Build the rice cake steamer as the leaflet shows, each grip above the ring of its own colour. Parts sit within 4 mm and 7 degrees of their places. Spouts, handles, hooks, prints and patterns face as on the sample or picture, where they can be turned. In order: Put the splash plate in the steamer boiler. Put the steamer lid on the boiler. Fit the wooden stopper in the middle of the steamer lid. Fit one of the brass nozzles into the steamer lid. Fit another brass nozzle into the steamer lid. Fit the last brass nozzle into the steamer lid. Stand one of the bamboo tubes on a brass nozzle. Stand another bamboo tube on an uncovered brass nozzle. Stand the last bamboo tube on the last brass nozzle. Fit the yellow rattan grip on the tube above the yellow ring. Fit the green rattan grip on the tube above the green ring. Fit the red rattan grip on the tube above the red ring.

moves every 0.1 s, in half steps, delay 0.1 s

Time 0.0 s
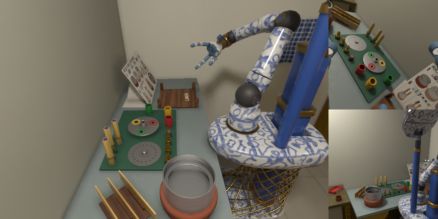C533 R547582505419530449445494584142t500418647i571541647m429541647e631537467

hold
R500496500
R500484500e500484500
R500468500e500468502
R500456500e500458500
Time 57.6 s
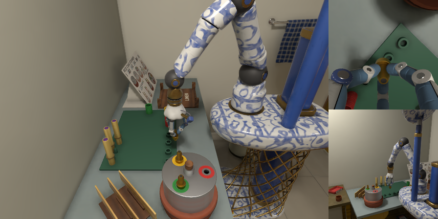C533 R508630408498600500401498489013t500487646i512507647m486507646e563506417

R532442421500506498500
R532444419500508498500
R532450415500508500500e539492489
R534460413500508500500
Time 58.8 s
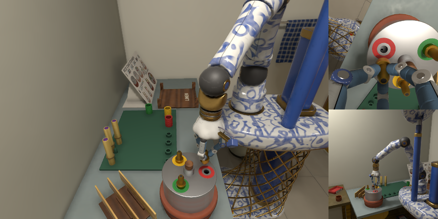C533 R529612356498600500400498502013t500487646i512507647m486508646e579506404

hold
hold
R500498502
hold
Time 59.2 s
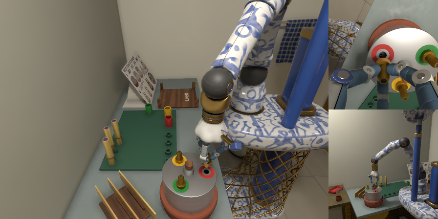C533 R530612354498600500400498502013t500487646i512507647m486508646e579506404

hold
R500512500
R502524500
R502528498
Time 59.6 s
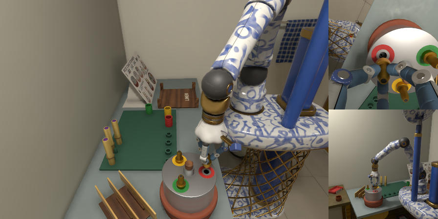C533 R530614354498600500400498502013t500487646i512507647m486508646e578507403

R502528500
R500526500
R500520500
R500518500
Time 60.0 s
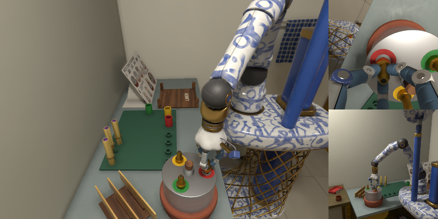C533 R530620354498600500400498502013t500487646i512507647m486508646e577509400

R502516502
R500510500
R500502500
hold
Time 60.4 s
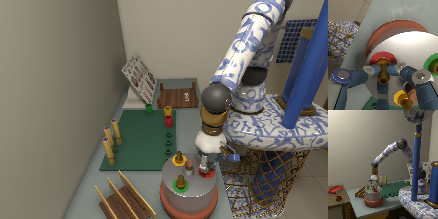C533 R530622354498600500400498502013t500487646i512507647m486507646e576510399

hold
Rt500506498i491496496m509496496
Rt500499500i499500500m501500500
Ri501500500m499500500
Rt500499500i501501500m499501500
Rt500498499i502501499m499501499
Rt500497500m498501500
Rt500496500i503502500m496502500
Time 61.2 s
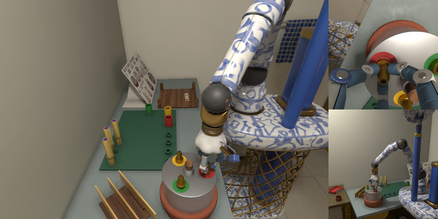C533 R530622354498600500400498502018t500484646i514508647m483509646e576510399

Ri504502500m498501500
Rt500498500m500501500
hold
R500492500t500494500i505503500m497503500
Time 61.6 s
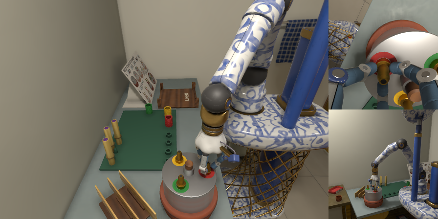C533 R530622354498600500400498502025t500480646i518510646m482510646e576510399

R500480500t500489500i509505500m491505500
R500462500t500489500i509505500m491505500
R498446502
R486446507
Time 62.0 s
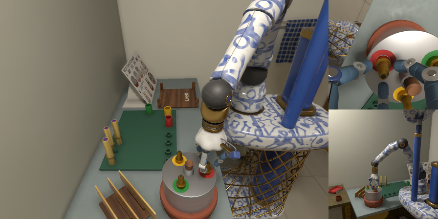C533 R530616354498600500400498502043t500470646i525515646m474515647e578507403

R469466514
R446484526502502504500e492502501
R425492538503504510500
R413496545503506514500
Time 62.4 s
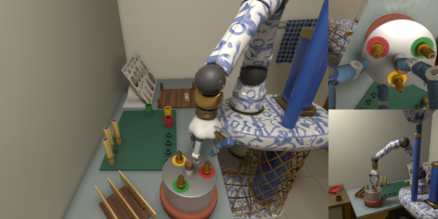C533 R522610358496600500400496503047t500468646i527516647m473516647e576507405

R405496549503506516500
R405498549503506516500
R405502547501506516500
R407504547501506516500
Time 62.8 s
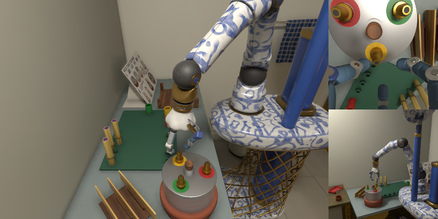C533 R501609369486599503401486507047t500468646i527516647m472516647e570509404

R407510549501504518500
R407514547501504518500
R407518547501506516500
R407518547501506516500
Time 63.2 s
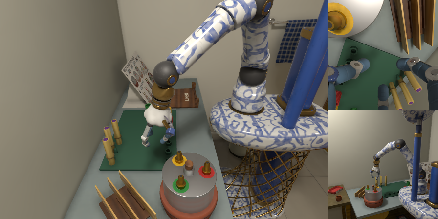C533 R481611379475597504404474511047t500468646i527516647m472516647e561513403

R407518547501506518500
R407518547501506518500
R407518545501506518500
R407520547501504518500
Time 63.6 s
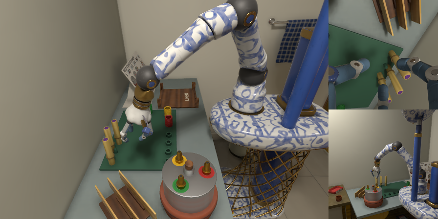C533 R460615389464593507408463515047t500468646i527516647m472516647e551520402

R407520547499504518500e450540500
R411518545499504516500
R415516540499504512500
R432514533499502508500
